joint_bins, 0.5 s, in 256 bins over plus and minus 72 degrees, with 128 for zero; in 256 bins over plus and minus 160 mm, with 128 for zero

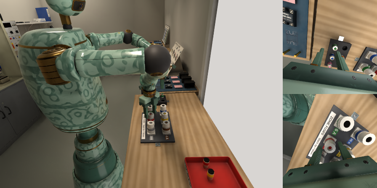R joints 99 19 -124 109 101 -68 167, 378 -76 76, 1 0 -100, 84 54 1, 52. L joints 98 30 -119 80 -102 75 -166, 530 200 107, 0 0 -100, -21 -98 0, 38. Torso joints 402. Base. Camera 234 -763 563, 13 88 -46, 98 -18 -6

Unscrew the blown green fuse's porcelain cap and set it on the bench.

131 120 136 122 140 121 103 121 128 128 128 128 128 128 128 89 128 128 128 128
